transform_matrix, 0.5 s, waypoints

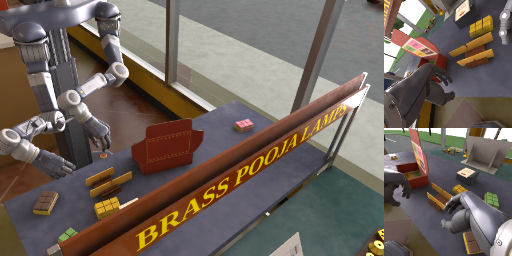R 444 -404 102, -6 53 -85, 99 12 0, 22, tips 15 28 125, 23 65 125, 6 65 125, -10 40 66, -21 39 60. L 435 -230 88, -2 14 -99, -99 -17 -1, 22, tips 15 -29 125, 24 -65 126, 6 -65 125, -10 -40 66, -21 -39 59. Base. Camera 1264 -877 963, -41 69 -60, 83 55 7
right matrix: -0.100 0.993 -0.061 0.444 0.841 0.117 0.528 -0.404 0.532 0.002 -0.847 0.102; gripper: 0.022; thumb: 0.015 0.028 0.125; index: 0.023 0.065 0.125; middle: 0.006 0.065 0.125; ring: -0.010 0.040 0.066; little: -0.021 0.039 0.060
left matrix: 0.170 -0.985 -0.019 0.435 -0.975 -0.171 0.143 -0.230 -0.144 -0.006 -0.990 0.088; gripper: 0.022; thumb: 0.015 -0.029 0.125; index: 0.024 -0.065 0.126; middle: 0.006 -0.065 0.125; ring: -0.010 -0.040 0.066; little: -0.021 -0.039 0.059
base: 0.000 0.000 0.000

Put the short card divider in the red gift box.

right matrix: -0.098 0.993 -0.063 0.447 0.842 0.117 0.527 -0.402 0.531 -0.002 -0.847 0.101; thumb: 0.015 0.028 0.124; little: -0.021 0.039 0.059
left matrix: 0.169 -0.985 -0.027 0.439 -0.975 -0.171 0.143 -0.228 -0.146 0.002 -0.989 0.086; thumb: 0.015 -0.028 0.125; index: 0.024 -0.066 0.126; middle: 0.006 -0.066 0.125
base: 0.114 0.052 -0.248
